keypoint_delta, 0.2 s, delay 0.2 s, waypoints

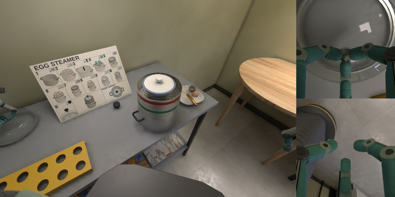R 413 352 151, 0 100 0, 82 -1 -57, 30, tips 0 -23 146, 20 12 146, -20 12 146. L -673 506 369, 1 100 0, 84 0 54, 12, tips 0 14 132, 12 -7 132, -12 -7 133. Base. Head 14 44. Camera 570, 0 70 72, 100 0 0

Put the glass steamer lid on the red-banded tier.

R501500499495500504503500499t500500500i500500500m500500500 L500499500492500495510500506t500494500i495503500m505504500
